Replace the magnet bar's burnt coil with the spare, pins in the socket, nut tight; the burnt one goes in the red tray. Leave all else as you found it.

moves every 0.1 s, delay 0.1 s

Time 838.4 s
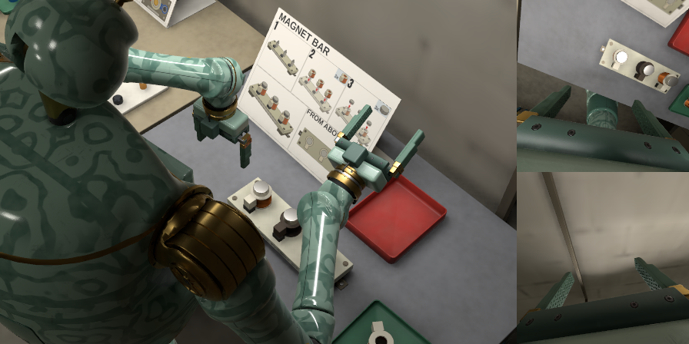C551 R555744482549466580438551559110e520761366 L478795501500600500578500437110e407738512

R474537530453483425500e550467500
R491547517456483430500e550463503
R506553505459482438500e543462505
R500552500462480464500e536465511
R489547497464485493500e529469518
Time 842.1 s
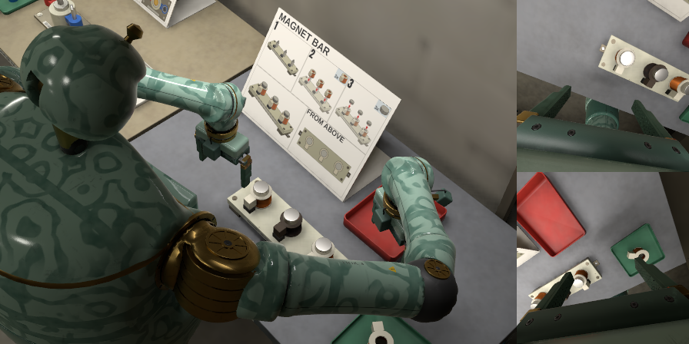C551 R563811450500600500536501407110e557733381 L478814501500600500578500437110e408750515

R500519499e500524499 L500519500e502515504
R500516499e500523499 L499517500e502513505
R500510500e501518499 L499510499e502509506
Re501510499 Le502503504
hold
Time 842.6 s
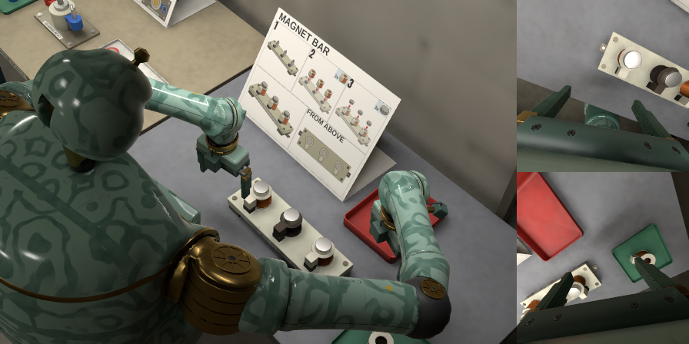C551 R563820450500600500536501407110e558746380 L478823501500600500578500437110e409757518

hold
hold
hold
hold
R499499500
Re501502500 Le501501502
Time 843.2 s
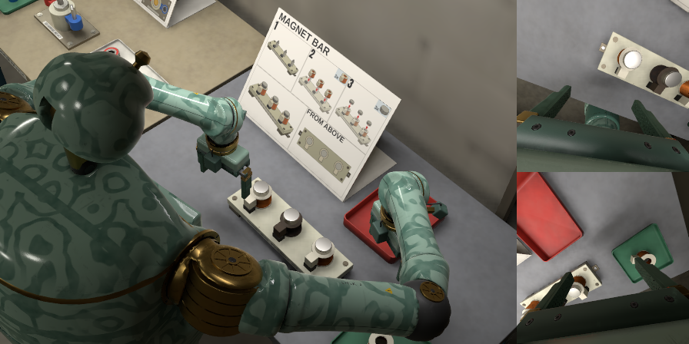C551 R564820450500600500536501407110e558746380 L478823501500600500578500437110e409757518

R500499499e502504499 Le501503503
Re502506499 L500499500e500504504
Re502506499 Le501505504
Re503507499 Le501506505
Re504508499 L499499500e501507506
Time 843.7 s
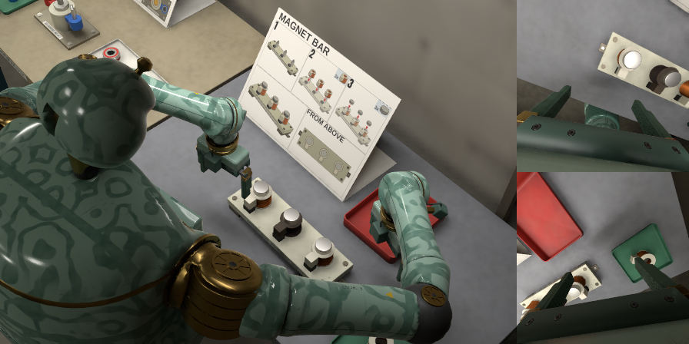C551 R564820450500600500536501407110e559748379 L479823501500600500578500437110e410759520

R499499500e504509499 Le501507506
Re504510499 Le502507506
R500499500e504511499 Le502508507
Re504511499 Le503509507
Re504511499 Le503508507
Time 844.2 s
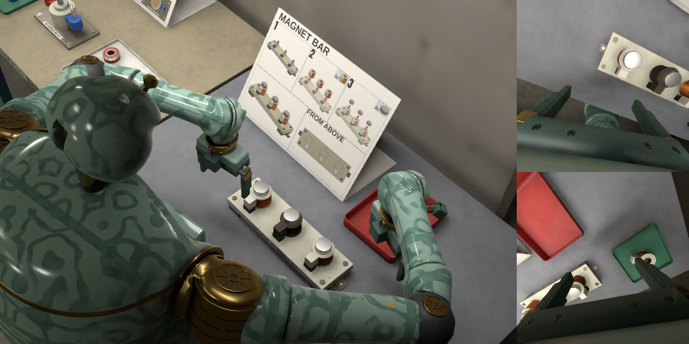C551 R563820450500600501536501407110e561754378 L478823501500600500578500437110e410763524

Re504511499 Le503507507
Re504511500 Le503507507
Re504511500 Le503508507
Re504511500 Le504507507
Re504512500 Le504507507
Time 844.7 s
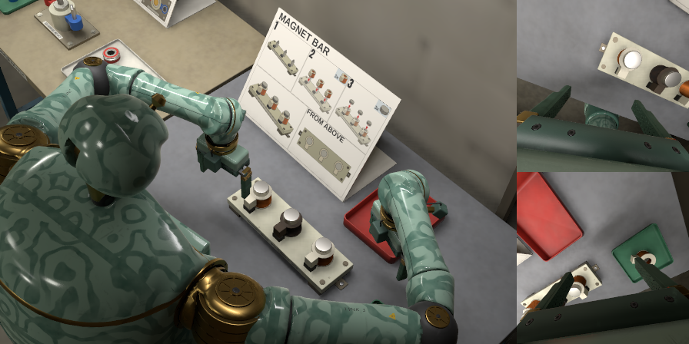C551 R564819450500600501536501407110e563759377 L478822501500600500578500437110e411767527

Re504512501 Le504507507
Re504512501 Le504507507
R499500499e504512501 Le504507507
Re504512501 Le504506506
R500500500e503510502 L499500500e504505505
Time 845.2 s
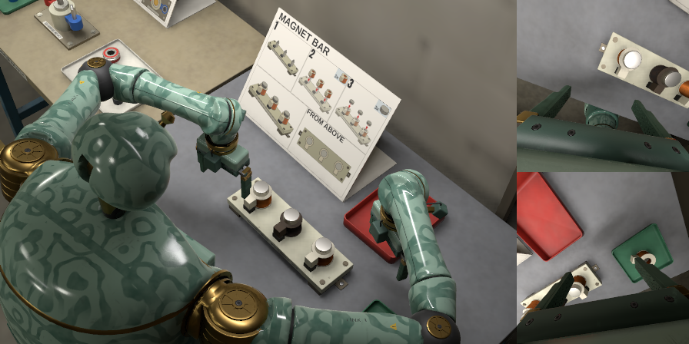C551 R563820450500600501536501407110e565765377 L478822501500600500578500437110e413771531

Re503508502 Le503504504
Re502507502 Le503504503
R500501499e502506501 L500501500e503503502
Re501505501 Le502502502
hold
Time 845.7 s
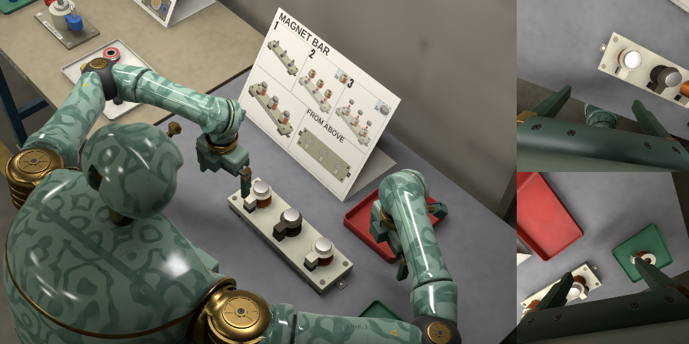C551 R564820450500600500536501407110e567770377 L478823501500600500578500437110e414773533

R499500500
hold
hold
hold
R495505495499490499478 L504500498500512500462
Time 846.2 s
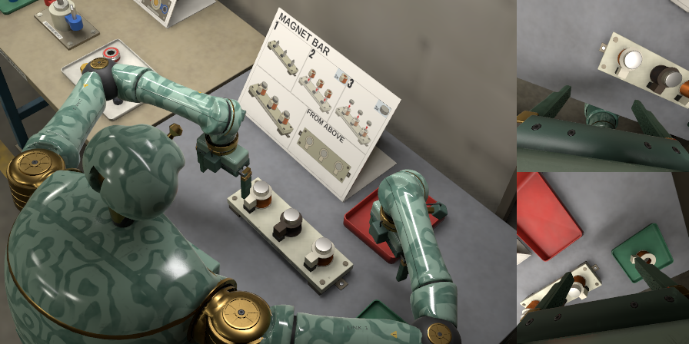C551 R563820450500600500536501407110e567770377 L478823501500600500578500437110e414773533

R490509490499481499500 L509501496500525500500
R489510488500478500500 L514501494500538500500e517516494
R490510488500480500500 L518502493500549500500e521521491
R494506493499488500500 L520502492500553500500e522520489
L520501492500554500500e522519487
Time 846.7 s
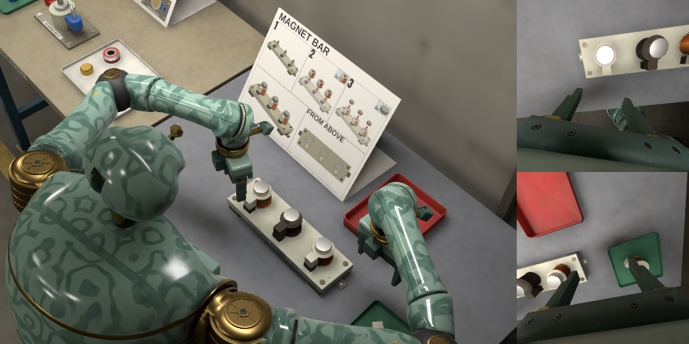C551 R559824445501600500564499423088e566773373 L486823498500600500515500401072e423781529

L519502492500554500500e521520486
R500500500 L520502493500554499500e520520485
L520502493500554499500e520519483
L520502492500554499500e519512485
L520502492500554499500e518505487
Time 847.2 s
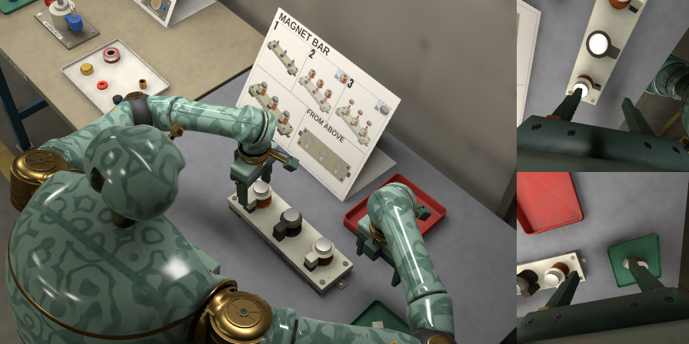C551 R559825445500600499564499423088e566773373 L497824494499600499424499435072e434790521

L520502492501554499500e518503487
L520502493501554499500e517501487
L519501493500553500500e517500487
L519501493500553500500e516500487
L518502493500554499500e515503486
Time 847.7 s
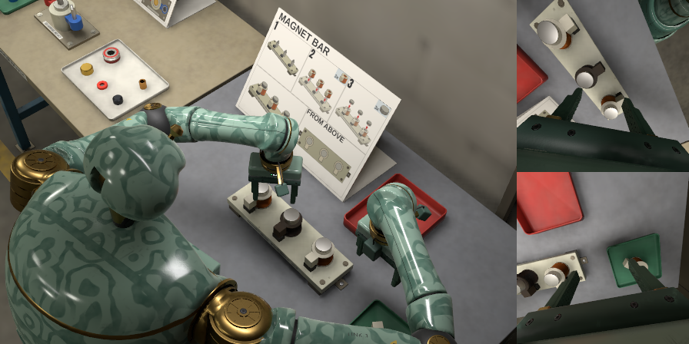C551 R559825445500600499564499423088e566773373 L508826490499600500405499530072e444790514

L516502494500555499500e512504487
L512504495500554499500e509504490
L510509496500554499500e507509489
L509515496500554499500e505513487
L506519497499554499500e502519486
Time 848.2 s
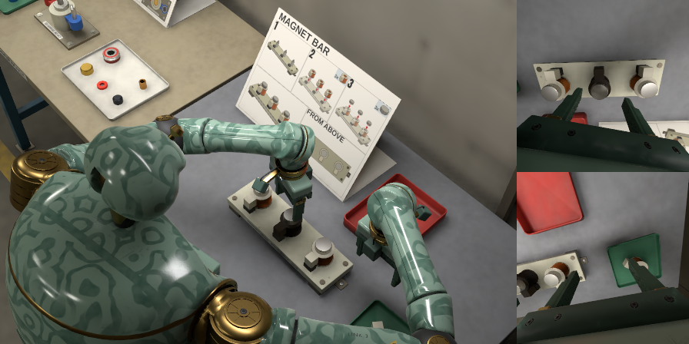C551 R559824445500600499564499423088e566773373 L515830487499600500476499597072e449794507

L502519499499551499500e498517491
L500516500500542499500e497513495
L500511500501530499500
L500506499500515500500
L499501500500505500500
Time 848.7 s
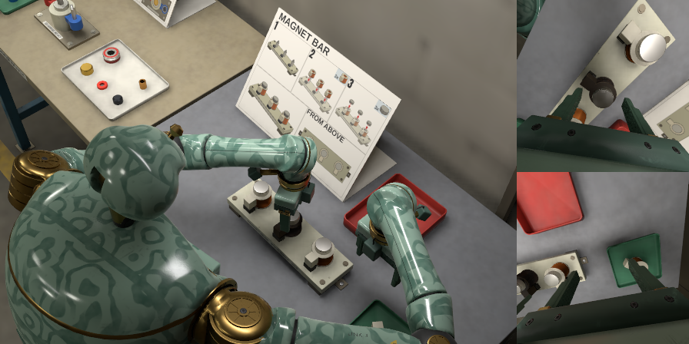C551 R559825445500600499564499423088e566773373 L516837487499600500541500591072e448801503

L499500500
hold
hold
hold
L499502500500500500480
L499504500
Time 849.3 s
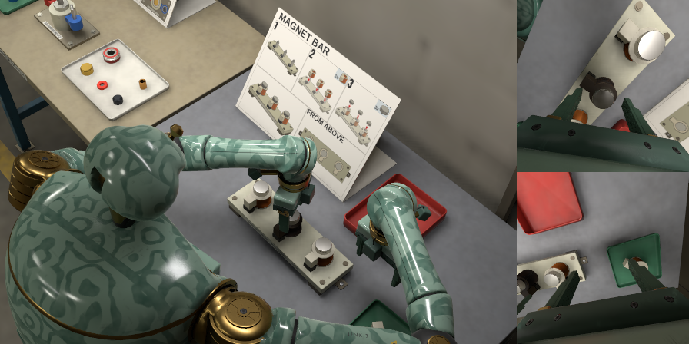C551 R559825445500600499564499423088e566773373 L516838487499600500542500591066e448801503

L499504499
hold
hold
L500499500500499500468
hold
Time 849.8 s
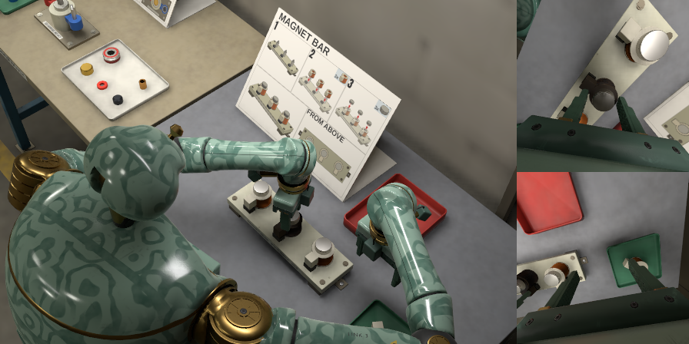C551 R559825445500600499564499423088e566773373 L516839487499600500541500591037e448802503

hold
hold
L500499499500497500500
L500499499500477500500
L500499499500456500500
L500499499500447500500e499493506
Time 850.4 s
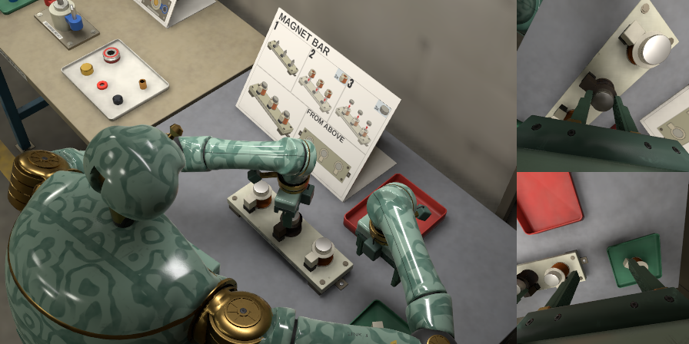C551 R559825445500600499564499423088e566773373 L516839487499600500527500596037e448801504

L500499499500444500500
L500499499500445500500
L500499500501444500500
L500499500501445500500
L500499500501444500500e500492505
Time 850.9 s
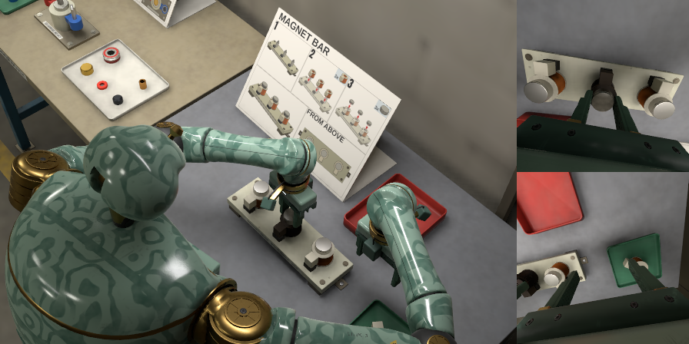C551 R559825445500600499564499423088e566773373 L516839487500600500432500574037e448796507

L499499500501444500500
L499499501501444501500
L499499501500444501500
L498499501500444501500
L498499501500444501500e500490503
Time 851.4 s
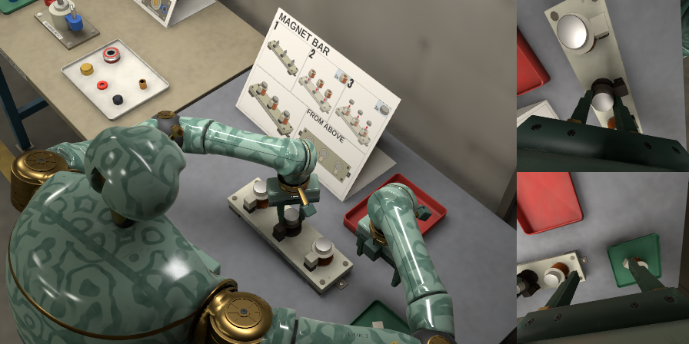C551 R559825445500600499564499423088e566774373 L516839487500600500405500469037e448789511

L498500501500444501500
L498500500500445501500
L497500500500444501500
L497500500500445501500
L497500500500444501500
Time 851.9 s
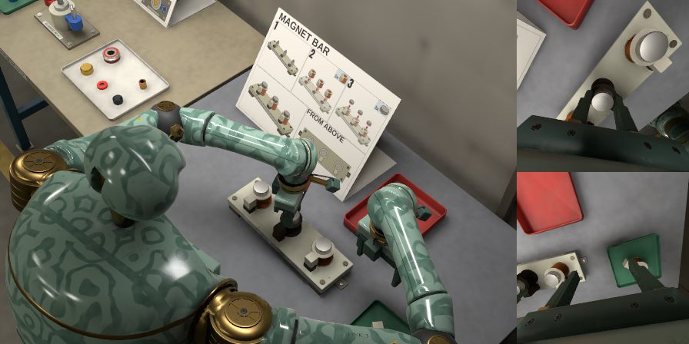C551 R559825445500600499564499423088e566773373 L516839487500600500470500405037e448784512

L497500500500444501500
L497500499500444501500
L497500499500444501500e501490502
L497500499500444501500
L497500498500444501500
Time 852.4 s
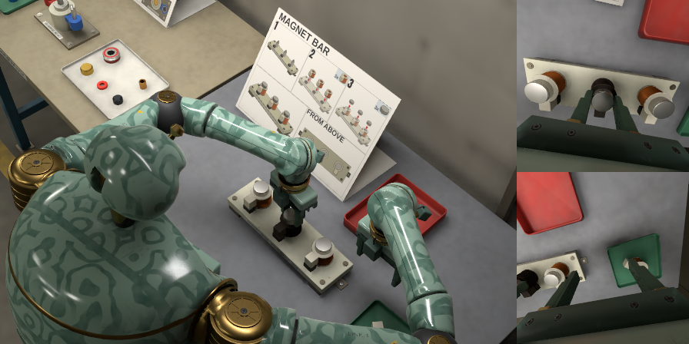C551 R559825445500600499564499423088e566774373 L516839487500600500575500434037e449776514

L497500498500445501500
L497500498500445500500
L498500498500449500500
L498500498500468500500
L498500498500488500500
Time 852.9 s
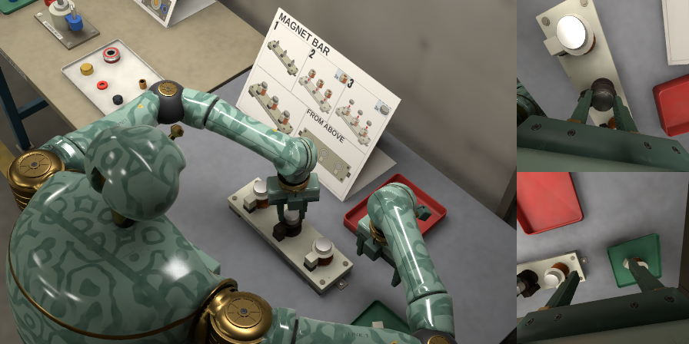C551 R559825445500600499564499423088e566774373 L516839487500600500598500519037e450770514

hold
hold
hold
L499499499500500500500
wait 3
L499499499500504500511
L499500498500510500500
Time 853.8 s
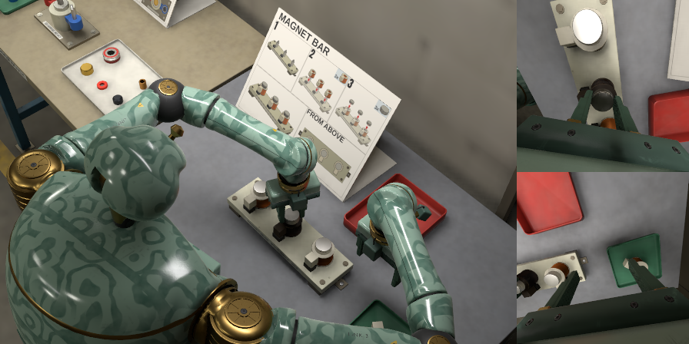C551 R559825445500600499564499423088e566774373 L516839487500600501596500529040e450769513

L499500499500528500500
L499500500499546500500
L500500500499554500500
L500500500500555500500
L499500499500555500500
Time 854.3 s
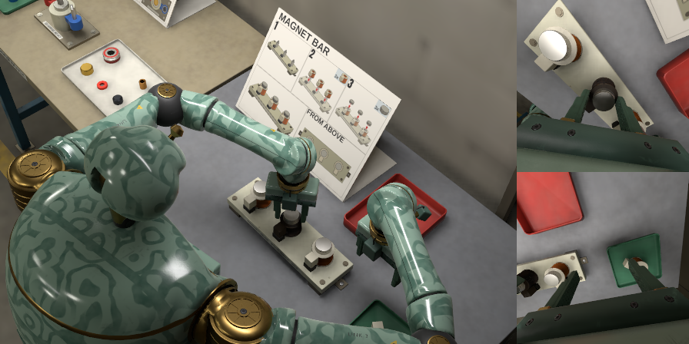C551 R559825445500600499564499423088e566774373 L516839487500600500592500461048e449775514

L499500499500555500500
L500499500500555500500
L500499500500556500500
L500500499500556500500
L499500499500555500500
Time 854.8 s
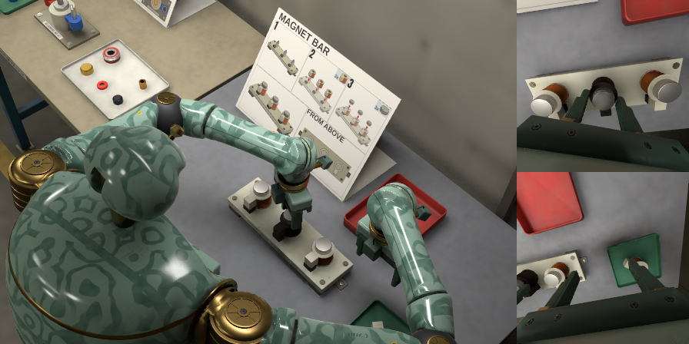C551 R559825445500600499564499423088e566774373 L516839487500600500513500401048e449781513

L499500500500555500500e499515497
L500499500500555499500
L500500500500555499500
L500500500500555500500
L500500499500554500500
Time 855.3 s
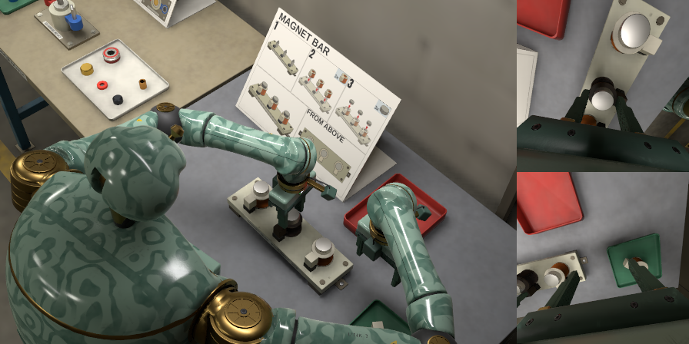C551 R559825445500600499564499423088e566774373 L516839487500600500422500438048e448788511

L499500499500555500500
L499499500500555499500
L500499500500556499500e499513494
L500500500500555500500
L500500500501555500500
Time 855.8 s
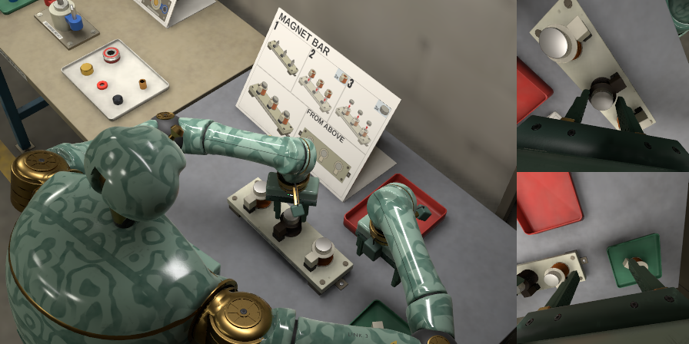C551 R559825445500600499564499423088e566774373 L516838487500600499407500536048e448794509

L500500499500554499500
L499499499500556500500
L499500500500555500500e500512492
L500500500500554500500
L500500500500554500500
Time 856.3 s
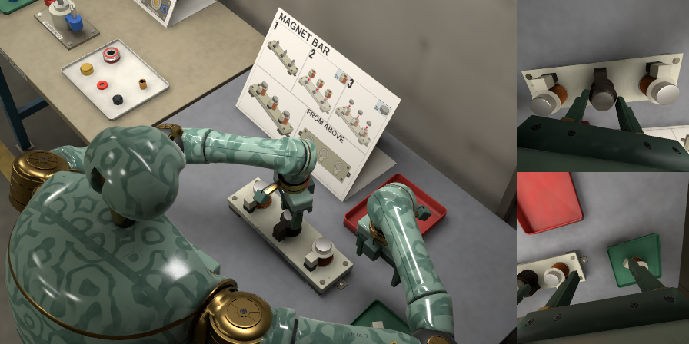C551 R559825445500600499564499423088e566774373 L516839487499600500483500599048e448799505

L499500499500551500500
L499499500500533499500
hold
L500500500500501500500
L500500500500500500472
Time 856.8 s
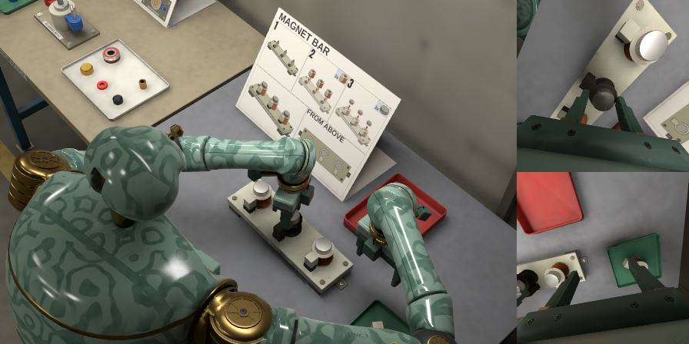C551 R559825445500600499564499423088e566774373 L516838487500600500542500591048e448801504

L500500500500500500500
hold
L499499499
L499499499500496500500
L499499499500476500500
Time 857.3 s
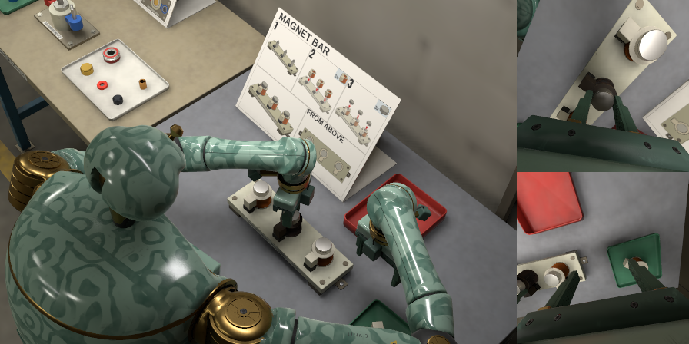C551 R559825445500600499564499423088e566774373 L516839487500600500542500591037e448801504

L499499499500456500500e500494504
L499499499500447500500
L499499499500444500500
L499499499500444500500
L499499500500444500500
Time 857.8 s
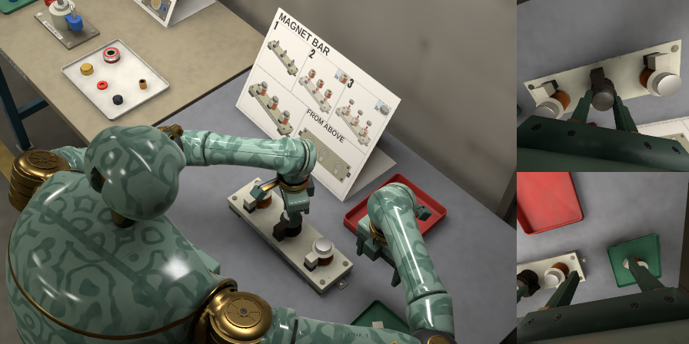C551 R559825445500600499564499423088e566773373 L516839487500600500468500595037e448798506

L499499500500444500500e501492505
L499499500500445501500
L499499500500444501500
L499499500500444500500
L499499500500443500500
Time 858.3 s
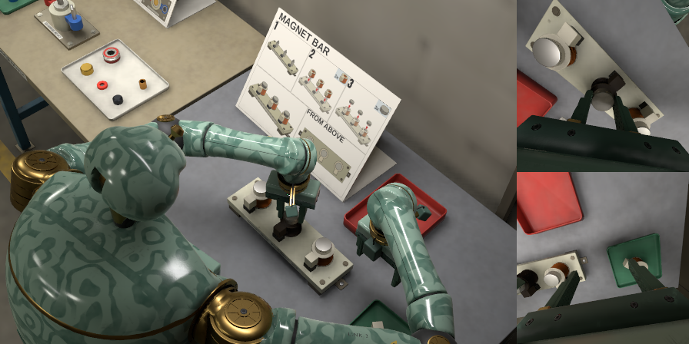C551 R559825445500600499564499423088e566774373 L516838487500600500402500521037e448792509

L499499500500443501500
L498499500500444501500e501490503
L498499500500445501500
L498499500500445501500
L498499500500444501500
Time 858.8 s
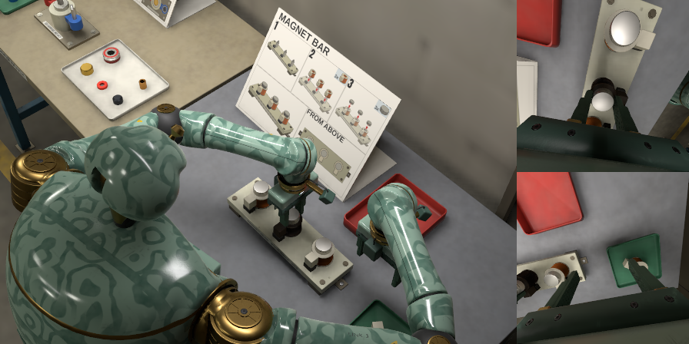C551 R559825445500600499564499423088e566774373 L516838487500600500441500419037e448785512

L498499500500444501500
L498499500500444501500
L498499500500444501500
L498499500500444501500e501490501
L498499500500445501500
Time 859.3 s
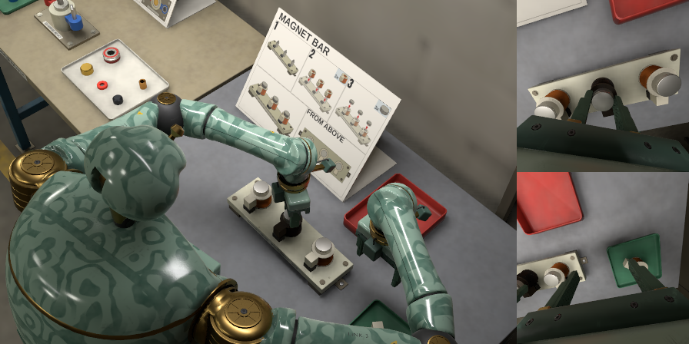C551 R559825445500600499564499423088e566774373 L516838487500600500532500405037e449779513

L498499499500444501500
L498499499500445500500
L498499499500444500500
L498499499500444501500
L498499499500448501500
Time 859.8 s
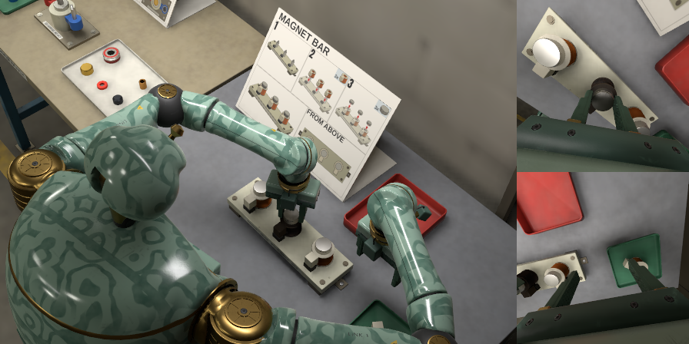C551 R559825445500600499564499423088e566774373 L516838487500600500599500490037e450771514

L499499499500467501500
hold
hold
hold
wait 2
L498498499
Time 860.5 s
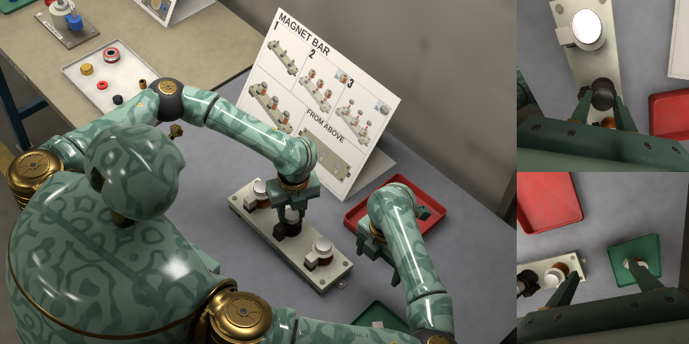C551 R559825445500600499564499423088e566774373 L516838487500600500596500529037e450768513

L498498498
hold
hold
L499499499500500500500
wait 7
L499499499500503500511
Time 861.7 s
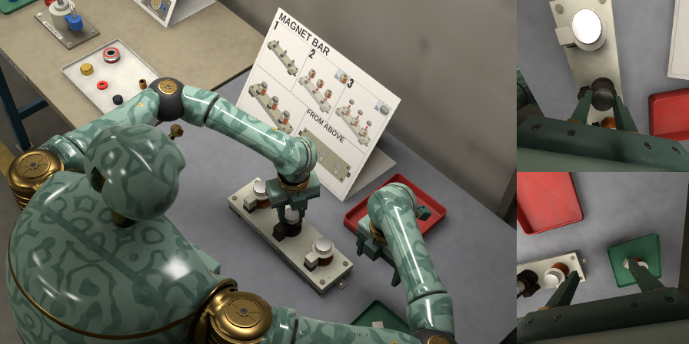C551 R559825445500600499564499423088e566774373 L516838487500600500596500529037e450768513

L498498498500509501500
L498498499500527501500
L499499500500545500500
L500500500500553500500
L500500499500555500500
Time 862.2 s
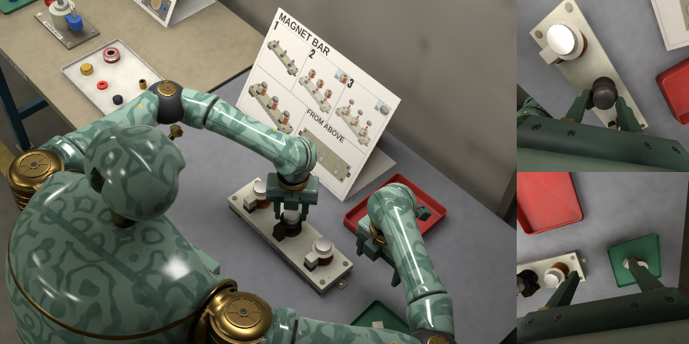C551 R559825445500600499564499423088e566773373 L515838487499600500598501481048e450771514

L500500500500556500500
L499500500500556500500
L499500500500555500500
L500500500500555500500
L500500499500555500500
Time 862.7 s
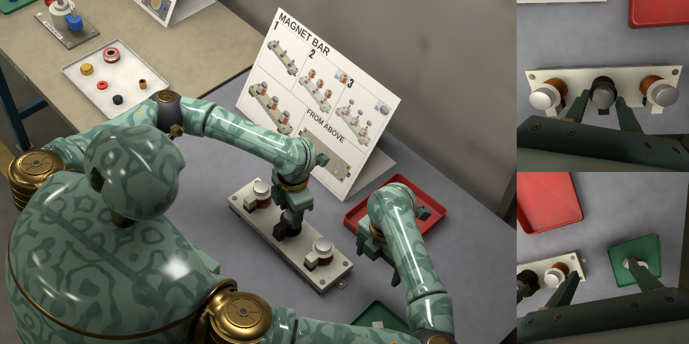C551 R559825445500600499564499423088e566774373 L515838487500600500533500406048e449778513

L500500499500555500500
L499499500500555500500e499515497
L499500500500555500500
L500500499500555500500
L500499499500556500500
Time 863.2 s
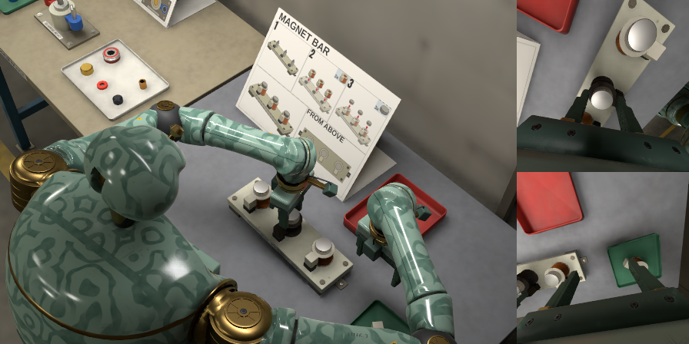C551 R559825445500600499564499423088e566774373 L516838487500600500428500431048e448786512

L500499500500555500500
L499500500500555500500
L499500500500554500500
L500500499500554500500e499513494
L500500500500555500500
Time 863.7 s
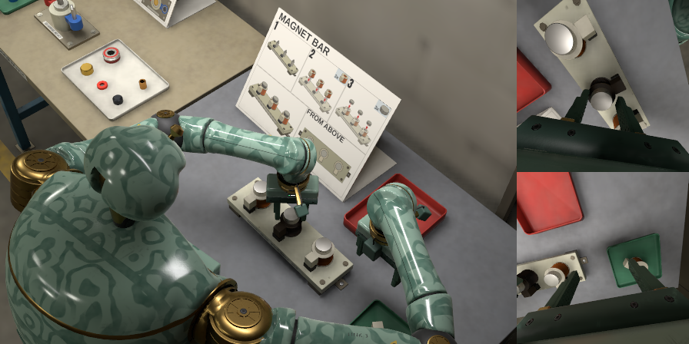C551 R559825445500600499564499423088e566774373 L515838487499600500401499516048e448790510

L499500500500555500500
L499500499500556500500
L500499499500555499500
L500500500500555500500e500513492
L500500500500555500500
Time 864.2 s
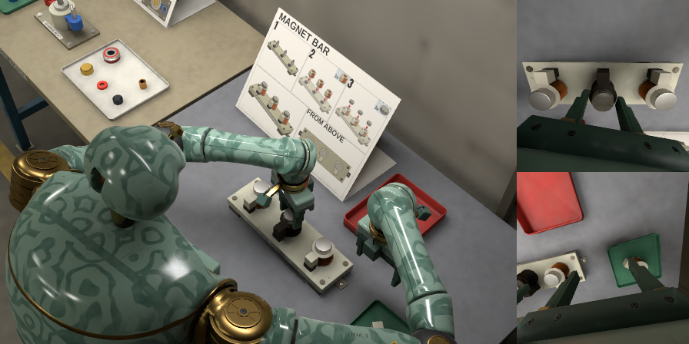C551 R559825445500600499564499423088e566774373 L515838487500600500473499596048e448798506

L500500500499555500500
L500499499500551500500
L499500500500532500500
L499500500500512500500
hold
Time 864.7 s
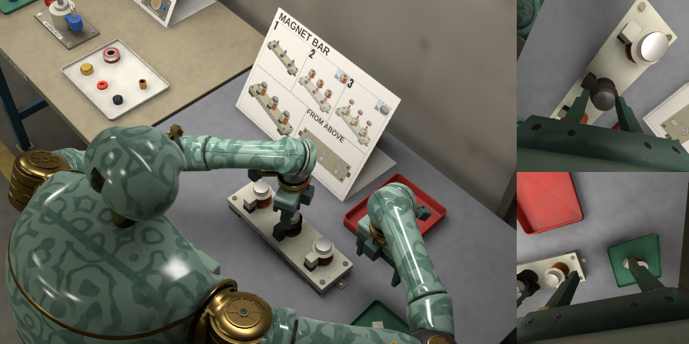C551 R559825445500600499564499423088e566774373 L515838487499600500542500591048e448801504

L500499500500499500472
hold
hold
hold
L499500498500497500500
